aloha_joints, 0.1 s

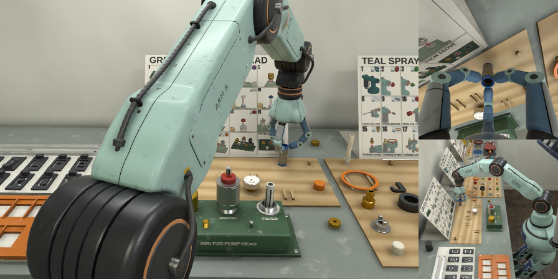R joints 26 49 64 3 60 121, 563 -280 52, 0 -1 -100, -85 -52 0, 26, tips 0 -22 133, 17 10 133, -18 11 132. Torso joints 280. Base. Camera -276 -92 501, 89 2 -45, 2 -100 0
[0.450, 0.849, 1.118, 0.060, 1.050, 2.120, 0.18, 0.000, -0.022, 0.133, 0.017, 0.010, 0.133, -0.018, 0.011, 0.132, 0.280, 0.000, 0.000, 0.000]

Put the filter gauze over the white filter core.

[0.450, 0.852, 1.114, 0.060, 1.050, 2.120, 0.12, 0.000, -0.017, 0.133, 0.013, 0.007, 0.133, -0.013, 0.008, 0.132, 0.280, 0.000, 0.000, 0.000]
